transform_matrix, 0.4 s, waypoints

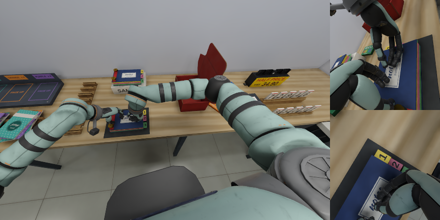R 463 63 53, 33 71 -62, -27 -56 -78, 5, tips 13 31 105, 18 48 105, 3 49 106. L 454 127 54, 0 1 -100, -60 80 1, 29, tips 7 -22 103, 18 -64 105, 3 -64 105. Base. Camera 139 -19 545, 54 -17 -82, -25 -97 4
right matrix: 0.904 -0.273 0.330 0.463 -0.428 -0.562 0.708 0.063 -0.008 -0.781 -0.624 0.053; gripper: 0.005; thumb: 0.013 0.031 0.105; index: 0.018 0.048 0.105; middle: 0.003 0.049 0.106
left matrix: -0.802 -0.597 -0.003 0.454 -0.597 0.802 0.007 0.127 -0.002 0.007 -1.000 0.054; gripper: 0.029; thumb: 0.007 -0.022 0.103; index: 0.018 -0.064 0.105; middle: 0.003 -0.064 0.105
base: 0.000 0.000 0.000

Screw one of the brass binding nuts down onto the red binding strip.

right matrix: 0.903 -0.267 0.336 0.463 -0.430 -0.559 0.709 0.064 -0.002 -0.785 -0.619 0.045; gripper: 0.019; thumb: 0.012 0.031 0.104; index: 0.018 0.049 0.105; middle: 0.002 0.077 0.110
left matrix: -0.800 -0.600 -0.006 0.438 -0.600 0.800 0.006 0.142 0.002 0.008 -1.000 0.054; gripper: 0.036; thumb: 0.018 -0.014 0.104
